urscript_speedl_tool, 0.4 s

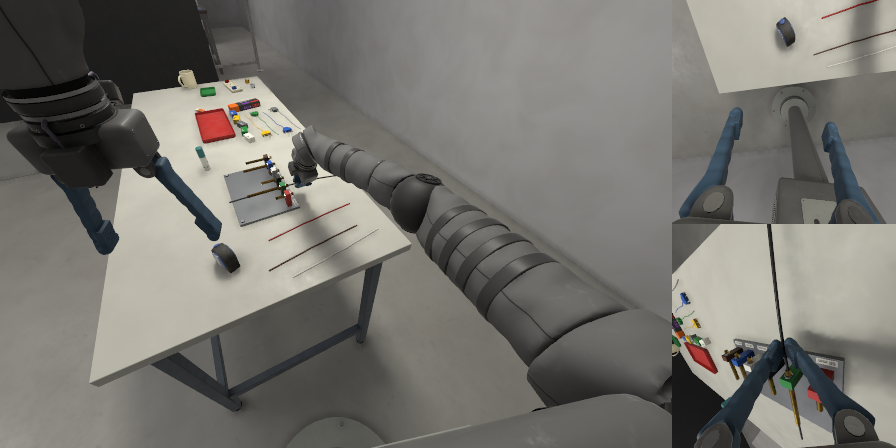R -128 525 715, -26 82 51, 36 57 -73, 4. L -242 263 235, 0 100 0, 99 0 17, 124. Camera 1428, 0 72 70, 100 0 0

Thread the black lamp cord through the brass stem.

speedl(in_tool([-0.005, 0.000, -0.002, 0.00, 0.00, 0.00]), a=5) # right
rq_move(255) # right
speedl(in_tool([0.000, 0.000, 0.000, 0.00, 0.00, 0.00]), a=5) # left
rq_move(0) # left
